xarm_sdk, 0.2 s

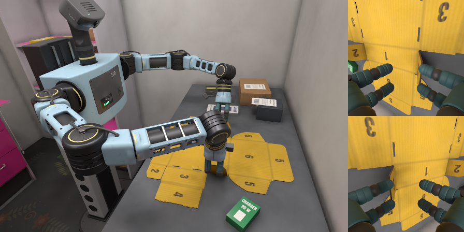R 569 -117 855, -1 46 -89, -1 89 46, 37, tips 20 -26 110, 19 28 112, -19 28 112, -19 -26 111. L 563 117 856, 1 -46 -89, -2 89 -46, 38, tips 19 26 111, 19 -28 112, -19 -28 112, -19 26 111. Base. Camera 622 -659 1342, -29 82 -50, 95 30 -7
right.set_servo_cartesian([569.1, -117.2, 855.1, 152.5, 0.0, -179.1])
right.set_gripper_position(283)
right.move_thumb(20.0, -25.9, 110.1)
right.move_index(18.6, 27.5, 112.1)
right.move_middle(-18.6, 27.5, 112.1)
right.move_ring(-18.6, -26.1, 110.7)
left.set_servo_cartesian([563.1, 116.8, 855.7, -152.5, 0.1, -179.0])
left.set_gripper_position(287)
left.move_thumb(18.6, 26.3, 110.6)
left.move_index(18.6, -27.6, 112.0)
left.move_middle(-18.6, -27.6, 112.0)
left.move_ring(-18.6, 26.3, 110.6)
base.move(0.0, 0.0, 0.0)

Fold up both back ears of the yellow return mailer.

right.set_servo_cartesian([568.4, -80.0, 856.5, 151.9, 0.0, -179.3])
right.set_gripper_position(306)
right.move_thumb(19.0, -29.9, 113.1)
right.move_index(18.6, 28.1, 112.6)
right.move_middle(-18.6, 28.1, 112.6)
right.move_ring(-18.6, -28.3, 112.7)
left.set_servo_cartesian([564.5, 81.5, 857.1, -152.0, 0.1, -178.8])
left.set_gripper_position(300)
left.move_thumb(18.6, 27.8, 111.7)
left.move_index(18.6, -28.3, 112.0)
left.move_middle(-18.6, -28.3, 112.0)
left.move_ring(-18.6, 28.7, 112.0)
base.move(0.0, 0.2, 0.0)
